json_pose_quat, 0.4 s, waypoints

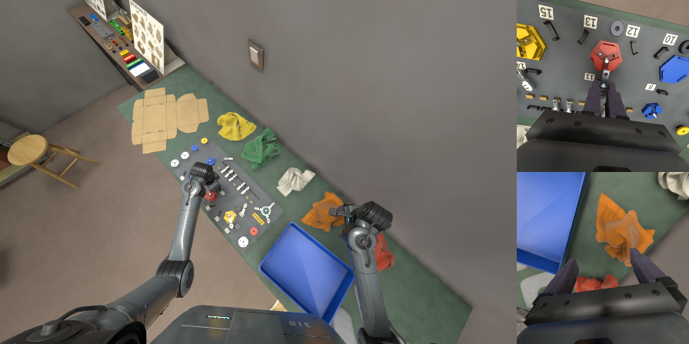R 300 -330 203, 0 0 -100, 100 0 0, 94. L 448 242 83, 0 0 -100, 68 74 0, 14. Base. Camera 216 4 928, 36 2 -93, 7 -100 0
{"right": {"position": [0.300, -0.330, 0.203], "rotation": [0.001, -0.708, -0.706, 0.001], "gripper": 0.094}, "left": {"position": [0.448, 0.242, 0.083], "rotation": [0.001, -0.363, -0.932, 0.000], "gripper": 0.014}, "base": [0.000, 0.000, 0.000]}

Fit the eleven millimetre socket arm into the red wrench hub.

{"left": {"position": [0.448, 0.242, 0.057], "rotation": [0.000, -0.365, -0.931, 0.000], "gripper": 0.000}}
